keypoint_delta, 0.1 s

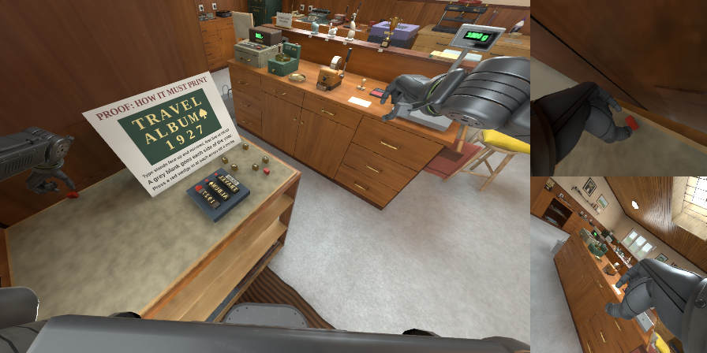R 289 219 401, 2 88 47, 4 -47 88, 19, tips 12 18 104, 13 61 105, 6 37 63, -9 34 55, -18 33 50. L -668 471 348, 0 100 1, 96 0 27, 19, tips 13 -17 104, 13 -61 105, 5 -37 62, -8 -34 55, -18 -32 50. Base. Camera 536, 0 76 65, 100 0 0

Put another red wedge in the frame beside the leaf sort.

R500500500500502496500498504t500500500i500500500m500500500r500500500l501500500 L500510499496500500505500501t500500500i500500500m500500499r500500500l500500500 B500500500
